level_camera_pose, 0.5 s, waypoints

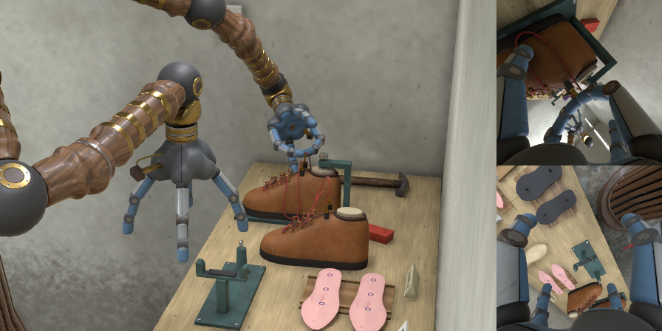R -127 716 1390, 0 100 0, -3 0 100, 195, tips 0 -110 179, 109 0 179, 0 109 179, -109 0 179. L 142 814 1975, 27 40 -88, 96 0 29, 0, tips 0 7 163, 116 0 177, 0 -9 164, -116 0 177. Base. Camera 1790, 0 39 92, 100 1 0
R468679597500600500497500600195t500500500i500500500m500500500r500500500 L536704744527540412596500529000t500500500i500500500m500500500r500500500 B500500500

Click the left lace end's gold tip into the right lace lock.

Lt500492494m500513490r501500500
